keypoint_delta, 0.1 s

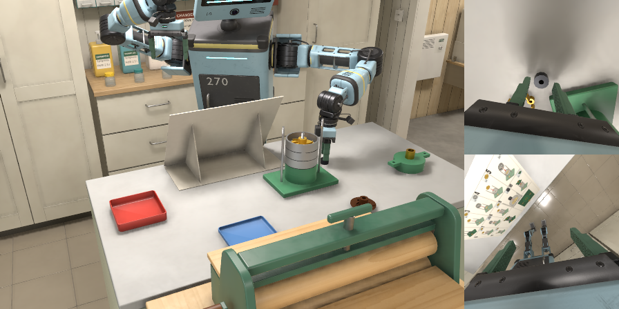R -233 396 1590, 0 100 0, -98 0 18, 110. L 337 756 1491, -1 100 -1, -8 -1 -100, 45. Base. Camera 794, -1 45 89, 100 2 0

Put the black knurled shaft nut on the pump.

R500500500 L500514500500500500500500500 B500500500
